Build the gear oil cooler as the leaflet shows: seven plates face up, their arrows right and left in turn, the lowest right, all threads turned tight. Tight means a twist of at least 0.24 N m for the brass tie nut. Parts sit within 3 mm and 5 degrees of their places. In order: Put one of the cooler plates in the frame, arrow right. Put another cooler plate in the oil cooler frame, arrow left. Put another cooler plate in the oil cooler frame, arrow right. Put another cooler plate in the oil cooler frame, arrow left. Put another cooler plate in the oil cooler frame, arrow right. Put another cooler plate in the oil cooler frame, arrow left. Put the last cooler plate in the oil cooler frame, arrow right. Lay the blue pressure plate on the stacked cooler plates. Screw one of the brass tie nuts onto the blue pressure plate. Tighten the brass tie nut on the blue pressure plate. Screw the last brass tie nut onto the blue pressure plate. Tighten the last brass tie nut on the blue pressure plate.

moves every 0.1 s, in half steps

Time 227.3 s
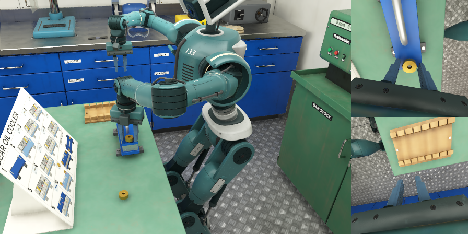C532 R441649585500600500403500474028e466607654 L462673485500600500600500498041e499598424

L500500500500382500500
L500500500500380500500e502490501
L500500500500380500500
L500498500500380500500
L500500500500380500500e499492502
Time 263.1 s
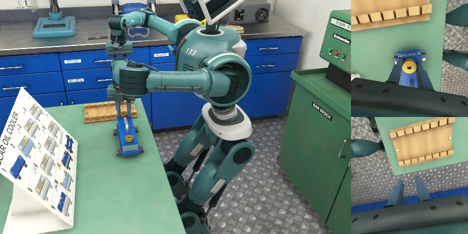C532 R441649585500600500403500474028e466607654 L451673527500600500598500479032e473602458

L498500499499622502500
L497500501500624500500
L499500502500622500500
L499500502502624501500
L499500502500624500500
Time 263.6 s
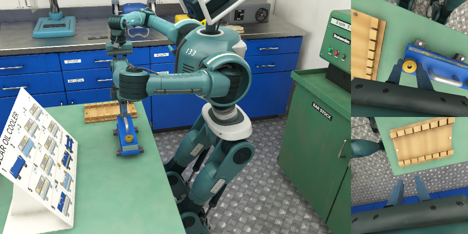C532 R441649585500600500403500474028e466607654 L451673527500600500525500403032e473605457

L500500500500622500500
L502500501499622502500
L500502500499622502500
L500502500500624500500
L501500498498614499500e499500502
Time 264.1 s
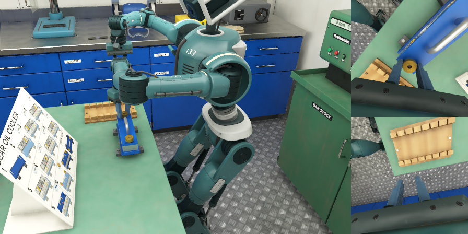C532 R441649585500600500403500474028e466607654 L451673528500600500425500434032e473607457

L500500500498572499500
L498500499499530502500
hold
L499500497500500500500
hold
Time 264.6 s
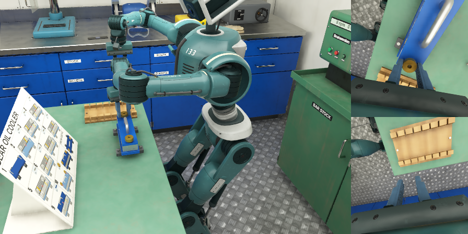C532 R441649585500600500403500474028e466607654 L451673528500600500412500453031e473607457

L499500497500498500510
hold
hold
hold
L501500503500492500500
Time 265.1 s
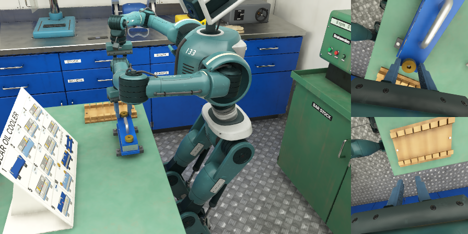C532 R441649585500600500403500474028e466607654 L451673527500600500412500452041e473607457

L499500502500452500500
L500500500500406500500
L500500500500384500500
L500500500500382500500e500486504
L500500500501380498500
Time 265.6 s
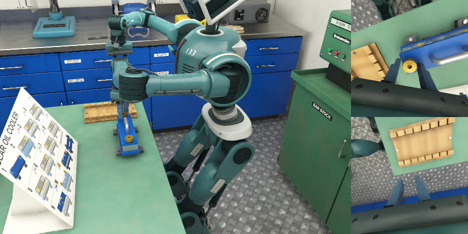C532 R441649585500600500403500474028e466607654 L451674527500600500483500402041e473606457

L500500500501380498500
L500500500500380500500
L500500500500380500500
L502500501500380500500
L500500500500380500500e501486503
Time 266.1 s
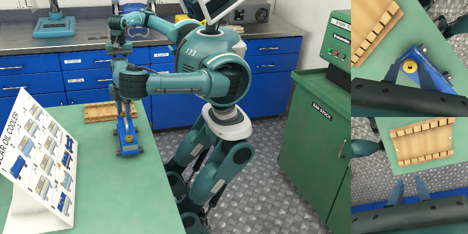C532 R441649585500600500403500474028e466607654 L451674528500600500581500441041e473604458

L500500500500382500500
L500498500500380500500
L500500500500380500500
L500500500500380500500
L500500500500380500500e502486501
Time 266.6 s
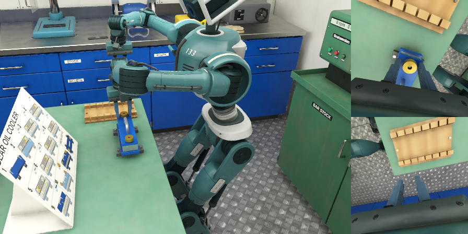C532 R441649585500600500403500474028e466607654 L451673528500600500589500545041e473601458

L501500498500380500500
L500500500500380500500
L500500500500380500500e502482505
L500500500500380500500
L500498500500380500500
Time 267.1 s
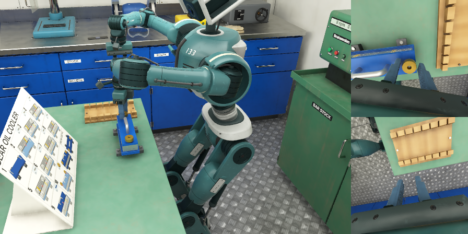C532 R441649585500600500403500474028e466607654 L451673528500600500499500600041e474597460

L500500500500380500500
L500500500500380500500
L500500500500382500500e503480508
L500500500500380500500
L500500500500380500500
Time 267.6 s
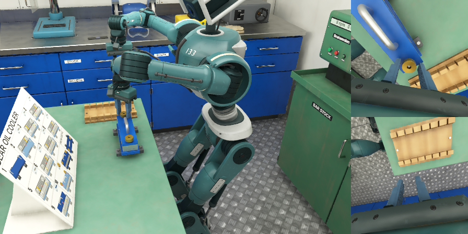C532 R441649585500600500403500474028e466607654 L451673528500600500410500543041e474592461

L501500498500388500500
L500498500500430500500
L500500500500474500500
L498500499
hold
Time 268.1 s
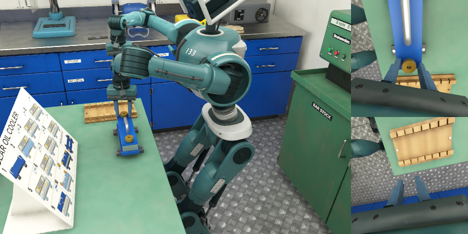C532 R441649585500600500403500474028e466607654 L451673527500600500400500502041e475590463

L500500500500500500460
hold
hold
hold
L498500499500508500500
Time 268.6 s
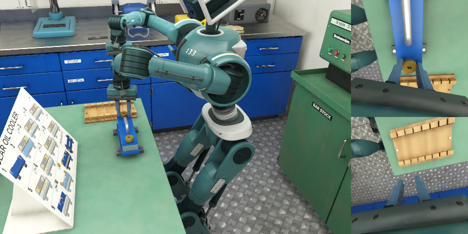C532 R441649585500600500403500474028e466607654 L451673527500600500400500503031e475590462

L497500501500548500500
L498500499500588500500e498510495
L498500499500610500500
L497500501500616500500
L500500500500614500500
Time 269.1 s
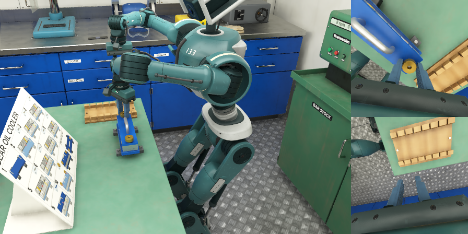C532 R441649585500600500403500474028e466607654 L451673527500600500435500576032e474593461

L500500500500616500500
L501500503500616500500
L500500500500614500500
L502500501500616500500
L500500500500616500500
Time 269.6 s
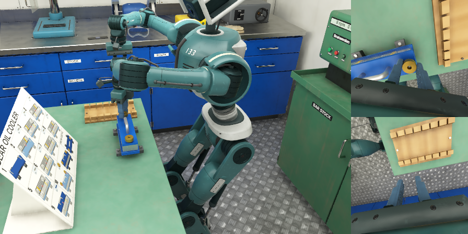C532 R441649585500600500403500474028e466607654 L451673528500600500533500594032e473598459

L500502500500616500500
L501502498499614502500e500508496
L501502498500614500500
L499500497500616500500
L498500499499616502500
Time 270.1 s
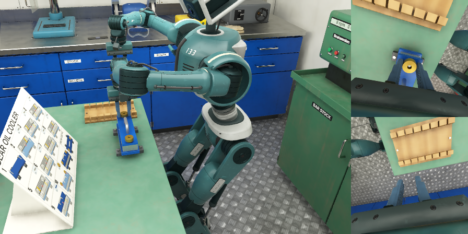C532 R441649585500600500403500474028e466606654 L451673527500600500598500519032e473601458

L498500499499614502500
L498500499500616500500
L497500501500614500500
L499500502500616500500e499504502
L499500502499616502500
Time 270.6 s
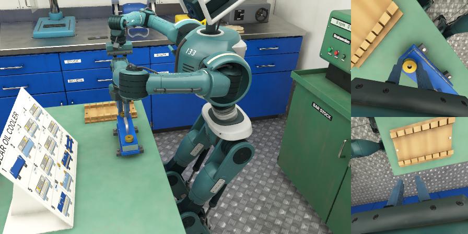C532 R441649585500600500403500474028e466607654 L451673527500600500565500424032e473604457

L499500502499616502500
L500500500500614500500
L500500500501614498500
L500502500500616500500
L500502500498616499500
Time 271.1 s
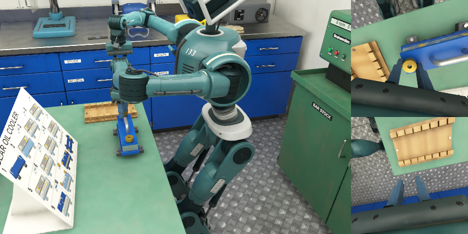C532 R441649585500600500403500474028e466607654 L451673527500600500468500405032e473606457

L500502500500608500500
L500500500500570500500
hold
hold
hold
L501500498500504500511
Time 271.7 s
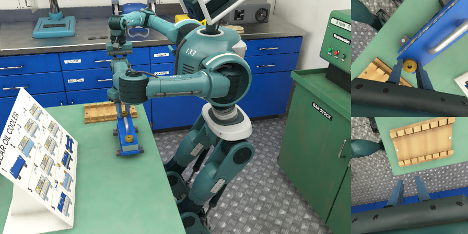C532 R441649585500600500403500474028e466607654 L451673528500600500434500425030e473607457

hold
hold
hold
L500486500
L500462500e503474497
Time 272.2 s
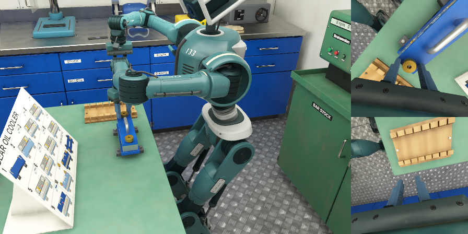C532 R441649585500600500403500474028e466607654 L451672527500600500432500426042e473607457

L510434492e510458487
L530410478499502502500e521446474
L544408467
L547420465500504500500
L541442468
